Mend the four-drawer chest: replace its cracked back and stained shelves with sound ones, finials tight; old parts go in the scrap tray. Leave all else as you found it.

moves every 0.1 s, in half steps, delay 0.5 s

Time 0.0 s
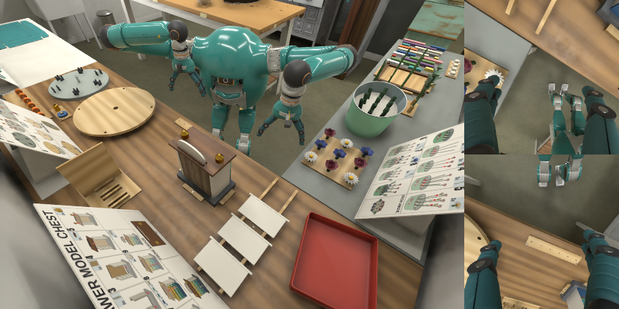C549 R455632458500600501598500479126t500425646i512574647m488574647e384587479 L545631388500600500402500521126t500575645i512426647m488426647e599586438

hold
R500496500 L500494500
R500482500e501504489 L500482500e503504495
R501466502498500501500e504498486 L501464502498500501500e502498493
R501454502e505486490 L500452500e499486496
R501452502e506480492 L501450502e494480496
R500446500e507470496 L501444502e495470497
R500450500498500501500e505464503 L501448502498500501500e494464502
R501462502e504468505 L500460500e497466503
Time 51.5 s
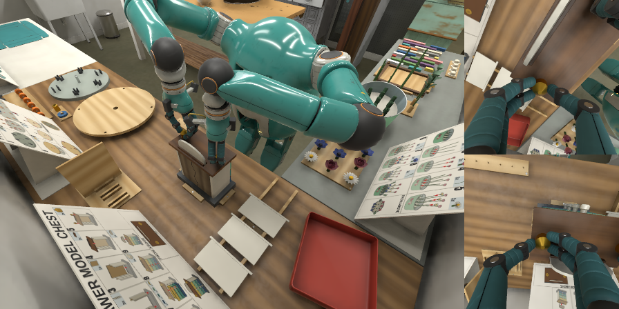C549 R465614374500600500598500480016t500483645i512516647m488516647e433548442 L494614351500600500482500598017t500517645i512483646m488483646e565570332

R501500497501380502500 L499500498500380500500e503482503
R502498499500378500500 L499500498500378500500
R502500499500378500500 L501500497500378500500
R502500499499380503500e497512497 L501500497500380500500
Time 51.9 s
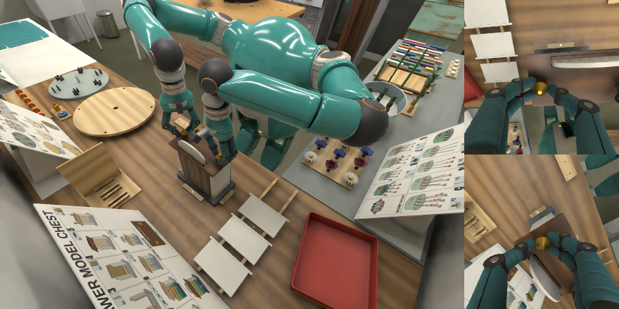C549 R465614374500600500584500555016t500482645i512516647m488516647e432552441 L493614351500600500418500557017t500517645i512483646m488483646e565568332

R503498501499380503500 L502498499500380500500
R503498501500380500500 L502498499501380502500
R503500501500380500500 L502500499500378500500
R503500501498378501500 L502500499500378500500e504480505
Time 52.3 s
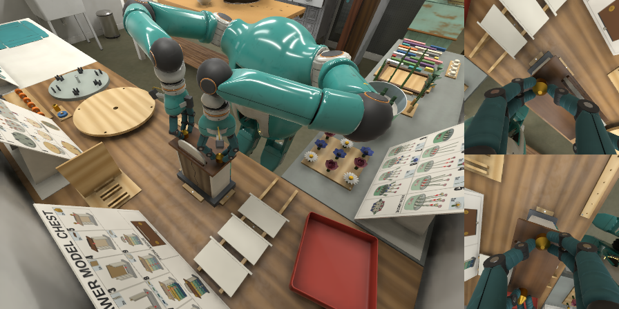C549 R466614374500600500509500600016t500482645i512516647m488516647e430557440 L493614350500600500404500471016t500517645i512484646m488483647e566565333

R501498502499378503500 L500498500500380500500
R501500504501378502500 L503498501500380500500
R501500502501378502500 L503500501500378500500
R501500502500380500500 L503500501500378500500
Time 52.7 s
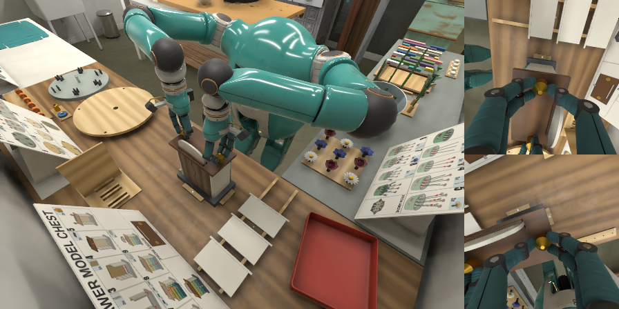C549 R466614374500600500421500561016t500482645i512516647m488516647e430560439 L494614350500600500474500403016t500517645i512484646m488484647e567563333

R499500503500406500500 L501498502500406500500
R501500502500454500500e500498500 L500500500500454500500
R500500500500488500500 L500500500500488500500
hold
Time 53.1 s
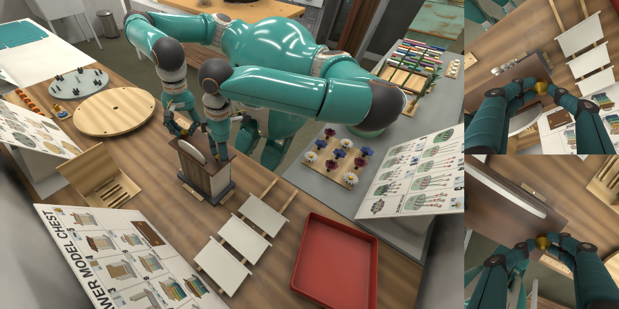C549 R466614374500600500403500476016t500483645i512516647m488516647e429564439 L494614350500600500559500419016t500517645i512483646m488484647e567559334

hold
R500492500 L500494500
R501488502 L500488500
R501486502 L500486500
